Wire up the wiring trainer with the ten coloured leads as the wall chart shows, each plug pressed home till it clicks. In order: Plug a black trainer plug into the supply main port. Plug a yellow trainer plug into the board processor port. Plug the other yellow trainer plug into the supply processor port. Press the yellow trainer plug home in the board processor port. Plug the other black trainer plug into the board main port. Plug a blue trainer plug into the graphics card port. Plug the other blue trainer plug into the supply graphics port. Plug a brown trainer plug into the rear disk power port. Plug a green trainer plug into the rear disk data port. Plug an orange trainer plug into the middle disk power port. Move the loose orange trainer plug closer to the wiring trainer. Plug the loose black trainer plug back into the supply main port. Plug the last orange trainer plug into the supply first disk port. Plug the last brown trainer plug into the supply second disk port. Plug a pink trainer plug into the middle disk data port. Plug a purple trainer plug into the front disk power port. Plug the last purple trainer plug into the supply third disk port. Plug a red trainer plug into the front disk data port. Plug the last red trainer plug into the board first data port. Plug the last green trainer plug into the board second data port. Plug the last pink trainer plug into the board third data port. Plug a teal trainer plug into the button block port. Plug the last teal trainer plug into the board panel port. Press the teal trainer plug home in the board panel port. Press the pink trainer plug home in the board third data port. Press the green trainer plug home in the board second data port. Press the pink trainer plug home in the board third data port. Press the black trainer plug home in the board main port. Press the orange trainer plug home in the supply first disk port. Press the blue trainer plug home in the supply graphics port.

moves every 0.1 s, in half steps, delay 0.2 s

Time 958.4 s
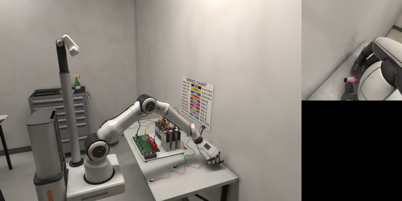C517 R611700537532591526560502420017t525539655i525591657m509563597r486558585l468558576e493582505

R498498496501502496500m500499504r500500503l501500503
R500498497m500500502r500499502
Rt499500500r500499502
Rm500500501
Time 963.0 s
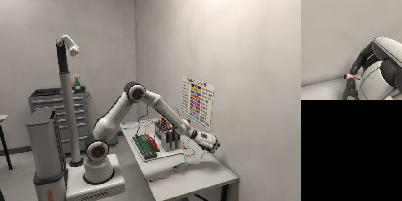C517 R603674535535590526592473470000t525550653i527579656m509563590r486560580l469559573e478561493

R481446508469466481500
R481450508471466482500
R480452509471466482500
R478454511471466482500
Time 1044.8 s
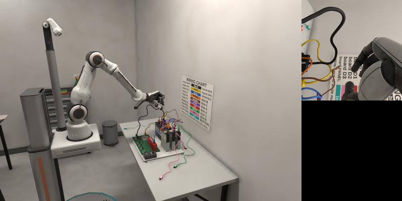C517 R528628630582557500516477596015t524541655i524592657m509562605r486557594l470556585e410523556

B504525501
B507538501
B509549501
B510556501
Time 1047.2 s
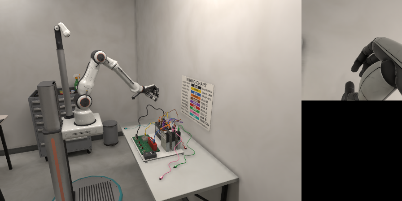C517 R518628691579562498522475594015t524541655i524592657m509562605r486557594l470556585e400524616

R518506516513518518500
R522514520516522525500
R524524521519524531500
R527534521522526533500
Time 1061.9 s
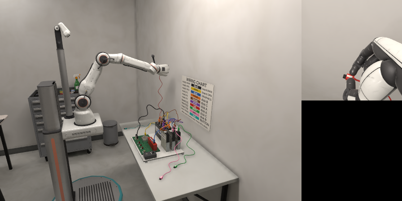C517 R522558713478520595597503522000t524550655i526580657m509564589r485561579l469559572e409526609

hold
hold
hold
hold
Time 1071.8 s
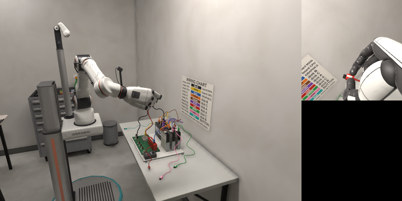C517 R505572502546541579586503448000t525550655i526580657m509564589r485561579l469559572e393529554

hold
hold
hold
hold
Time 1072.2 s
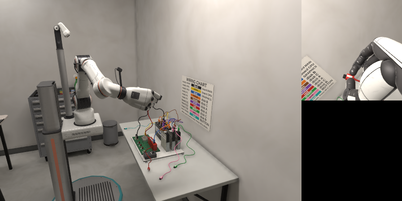C517 R505572501547541578585503447000t525550655i526580657m509564589r485561579l469559572e393529553

hold
hold
hold
hold
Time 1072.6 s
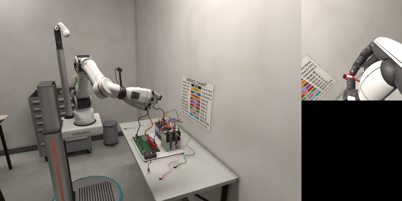C517 R505572501547541578585503447000t525550655i526580657m509564589r485561579l469559572e393529553

hold
hold
hold
hold
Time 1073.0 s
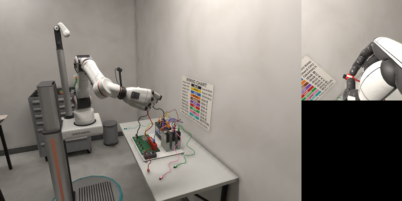C517 R505572501547541578585503447000t525550655i526580657m509564589r485561579l469559572e393529553

hold
hold
hold
hold
hold
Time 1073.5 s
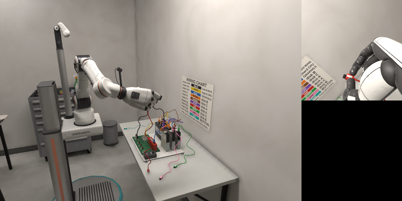C517 R505572501547541578585503447000t525550655i526580657m509564589r485561579l469559572e393529553

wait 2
R502498494499500502500
R507498485
R510498475
R511498470
R511496470499500502500
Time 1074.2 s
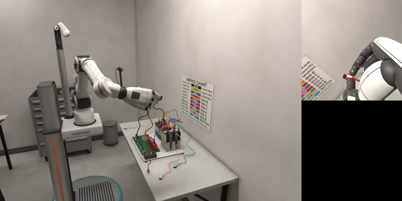C517 R506572499547542578585503447000t525550655i526580657m509564589r485561579l469559572e394530552

R511496470
R511496473
R507498478
R505496484498502499500
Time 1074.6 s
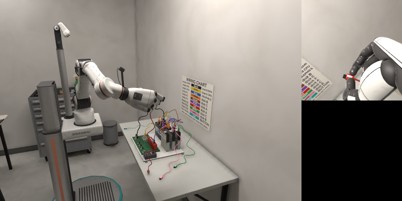C517 R508572493546543578585504448000t525550655i526580657m509564589r485561579l469559572e397535546

R504496488
hold
R500500500
hold
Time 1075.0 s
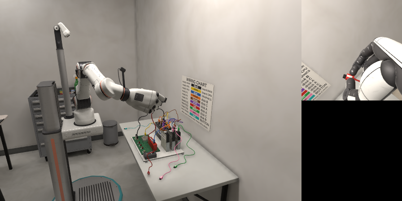C517 R510571488546543578585503448000t525550655i526580657m509564589r485561579l469559572e398538542

hold
hold
hold
hold
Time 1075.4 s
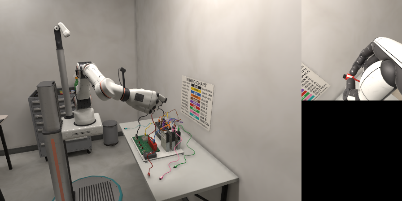C517 R511572488547543577585503447000t525550655i526580657m509564589r485561579l469559572e399538542

hold
hold
hold
hold
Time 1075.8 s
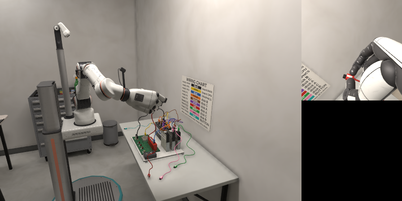C517 R511572488547543577585503447000t525550655i526580657m509564589r485561579l469559572e398538542

hold
hold
hold
hold
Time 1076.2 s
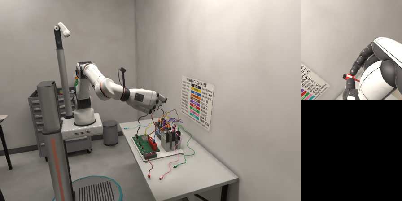C517 R511572488547543577585503447000t525550655i526580657m509564589r485561579l469559572e398538542

hold
hold
hold
hold
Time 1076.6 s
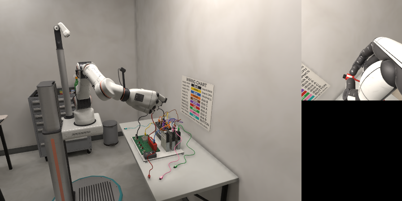C517 R511572488547543577585503447000t525550655i526580657m509564589r485561579l469559572e398538542

hold
hold
hold
hold
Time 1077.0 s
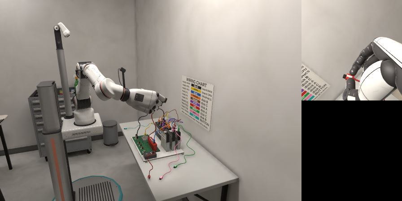C517 R511572488547543577585503447000t525550655i526580657m509564589r485561579l469559572e398538542

R501498508499500502500
R506498515
R510496526499500502500
R514498534496500502500
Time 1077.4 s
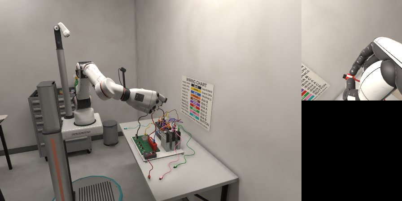C517 R511572489546543577585503447000t525550655i526580657m509564589r485561579l469559572e398538543

R522498553492500504500
R531498570488500506500
R537506588481500511500
R538516597476498514500
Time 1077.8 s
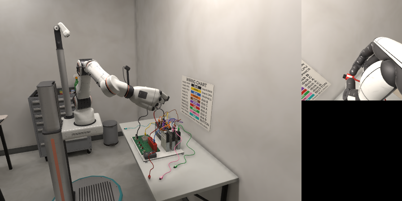C517 R515572497546547576585503447000t525550655i526580657m509564589r485561579l469559572e398534548

R537530598469496516500
R530542590464494520500
R524554588461492520500
R520562585462492519500
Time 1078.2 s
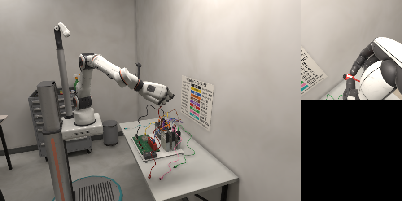C517 R523578517538565566586502448000t525550655i526579657m509564589r485561579l469559572e397526561

R515566581464492517500
R513564574462490516500
R508550557456488511500
R505536542451486507500
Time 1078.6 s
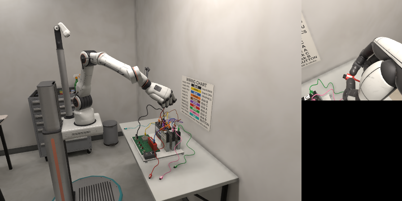C517 R526593533525585547588500453000t525550655i526579657m509564589r485561579l469559572e397522573

R499524530449484503500
R495522522452484500500
R495522519452482500500
R495522516452482500500
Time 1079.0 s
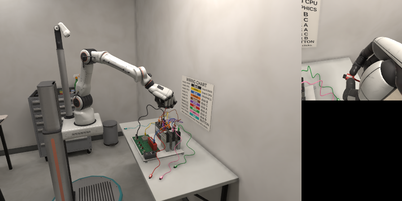C517 R527602540518597516593489465000t525550655i526579657m509564589r485561579l469559572e394520580

R496522515453480498500
R494520513454478497500
R494520513455476495500
R493522512457474494500
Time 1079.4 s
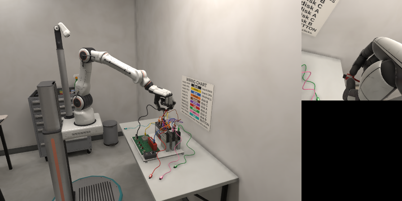C517 R526607541519597484597478485000t525550655i526579657m509564589r485561579l469559572e390518585

R493524512457472494500
R494522511459472493500
R494520511463472491500
R493522512465468493500
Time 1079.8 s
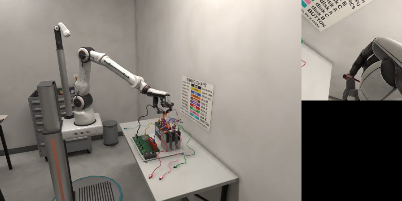C517 R526611542530586458595473513000t525550655i526579657m509564589r485561579l469559572e387517588

R493524512468466492500
R494526508469466491500
R494528508472464490500
R495526506475462490500
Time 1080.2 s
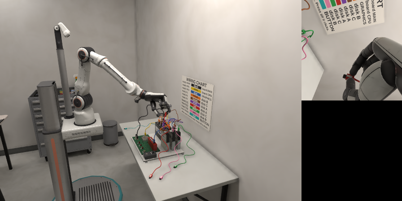C517 R526614543544572446589474538000t525550655i526579657m509564589r485561579l469559572e387517588

R493528505475460490500
R495528503479460491500
R495528503482458491500
R496528502485456490500
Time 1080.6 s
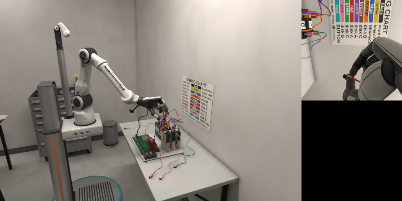C517 R526620546567554449569480570000t525550655i526579657m509564589r485561579l469559572e391518584

R499530502486454489500
R499530502487454490500
R500530500489454491500
R500528500489454491500
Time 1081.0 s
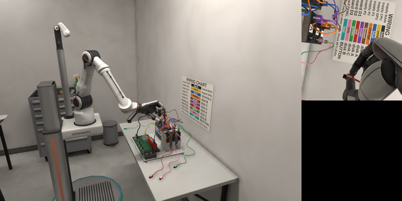C517 R526625548585543469540486590000t525550655i526579657m509564589r485561579l469559572e399522576

R501530498489454491500
R503532500489454491500
R507538501491456493500
R513546503491458493500
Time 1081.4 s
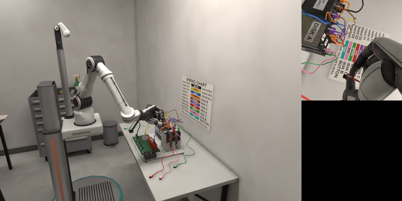C517 R526632551593535497506493600000t525550655i526579657m509564589r485561579l469559572e408530564

R523562510494466495500
R531576522499476502500
R530576542502484504500
R525562556502488504500
